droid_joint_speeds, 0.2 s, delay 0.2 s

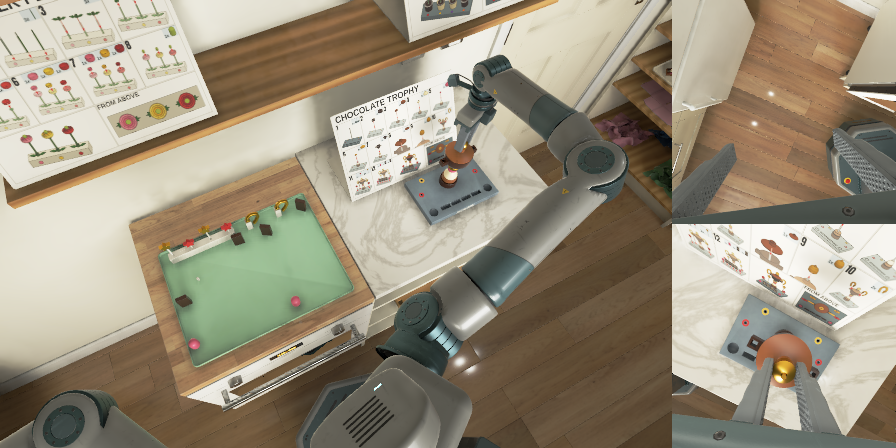R joints 45 122 -61 86 -67 80 160, 213 -820 1097, 0 0 -100, -20 -98 0, 29. L joints 100 -7 90 91 80 91 95, 559 553 1072, 0 0 -100, 0 -100 0, 128. Torso joints 733. Base. Camera 119 9 2063, 25 -38 -89, -85 -52 -2

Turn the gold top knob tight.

[0.00, 0.00, -0.01, 0.00, 0.00, 0.00, -0.01, 0.68, 0.00, 0.00, 0.00, 0.01, 0.00, 0.00, 0.00, 0.00, 0.000, 0.000, 0.000, 0.00]
